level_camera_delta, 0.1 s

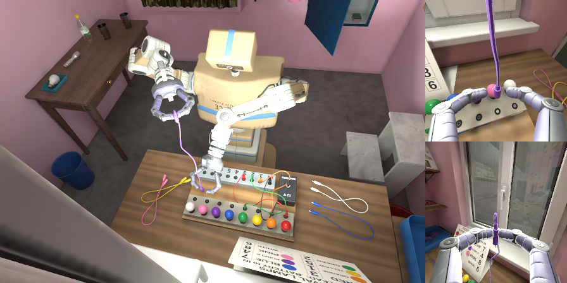R -147 483 450, 29 7 -96, -96 1 -29, 5, tips 0 -11 130, 0 10 131. L -132 880 426, -39 55 -74, -88 0 47, 28, tips 0 22 130, 0 -22 130. Base. Camera 1048, -8 80 60, 99 10 0

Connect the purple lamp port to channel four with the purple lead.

R500500500500500500495t500508495i500486491 L498501500499501501494t500495500i500505500 B500500500
